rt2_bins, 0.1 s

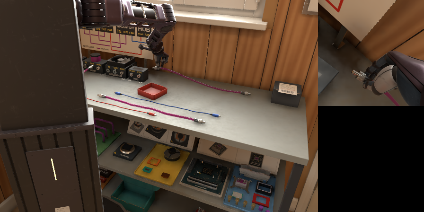R 518 -497 70, 1 -1 -100, 79 -62 1, 7, tips 11 27 104, 21 46 106, 5 47 106, -8 34 48, -18 34 44. Base. Camera -854 -157 592, 85 -21 -48, -23 -97 2

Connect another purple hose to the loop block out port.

0 125 131 140 130 131 128 255 128 128 128 128 128 128 128 128 128 128 128 128 128 128 128 128 128 128
